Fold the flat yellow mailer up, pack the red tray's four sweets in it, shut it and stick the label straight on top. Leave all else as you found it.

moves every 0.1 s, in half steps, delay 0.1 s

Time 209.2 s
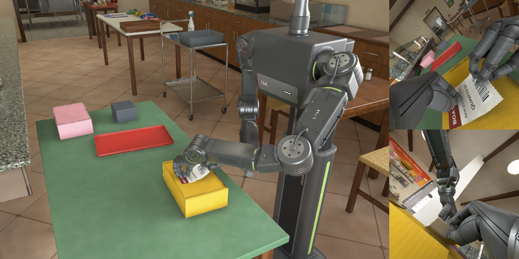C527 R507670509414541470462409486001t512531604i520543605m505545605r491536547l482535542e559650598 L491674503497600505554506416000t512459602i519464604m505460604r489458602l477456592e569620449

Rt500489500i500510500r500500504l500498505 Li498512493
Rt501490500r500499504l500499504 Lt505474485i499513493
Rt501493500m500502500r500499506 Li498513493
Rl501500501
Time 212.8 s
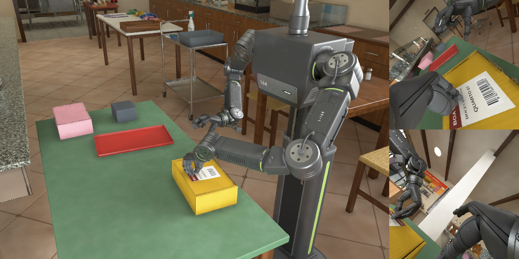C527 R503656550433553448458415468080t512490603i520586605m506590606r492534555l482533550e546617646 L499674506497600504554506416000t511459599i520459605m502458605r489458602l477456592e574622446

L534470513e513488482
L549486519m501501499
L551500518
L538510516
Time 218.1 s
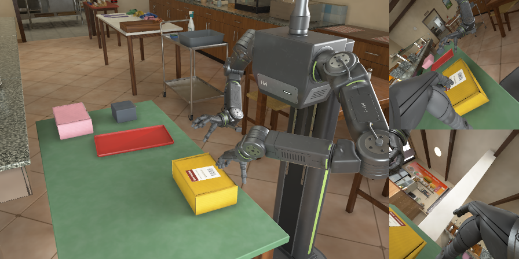C527 R503656550433553448458415468080t512490603i520586605m506590606r492534555l482533550e546617646 L531654476497600504553505416081t513511603i517411604m503410605r489410602l476412586e609604423

hold
hold
hold
hold
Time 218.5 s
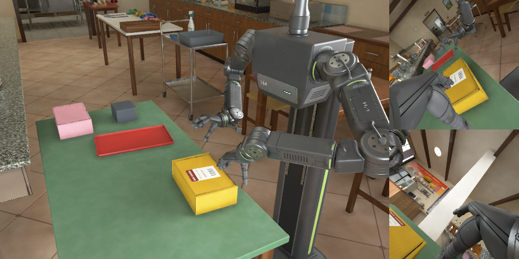C527 R503657550433553448458415468080t512490603i520586605m506590606r492534555l482533550e546617646 L531654475498600504553505416081t513511603i517411604m503410605r489410602l476412586e610603422

hold
hold
hold
hold
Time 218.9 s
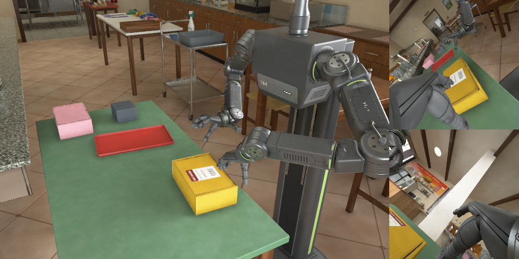C527 R503657550433553448458415468080t512490603i520586605m506590606r492534555l482533550e546617646 L531654475498600504553505416081t513511603i517411604m503410605r489410602l476412586e610603422

done
